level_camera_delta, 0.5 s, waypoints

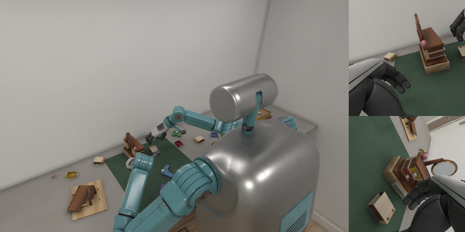R -98 775 1027, -19 91 38, -90 0 -44, 54, tips 15 12 124, 21 82 126, 4 82 125. L -154 767 773, 21 93 31, 83 0 -56, 56, tips 15 -11 124, 21 -83 125, 4 -83 125. Base. Camera 844, 0 51 86, 100 -1 0

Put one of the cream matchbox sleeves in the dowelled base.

R483536496500500500501t500500500i500500500m500500500 L500500500500500500499t500500500i500500500m500500500 B500500500
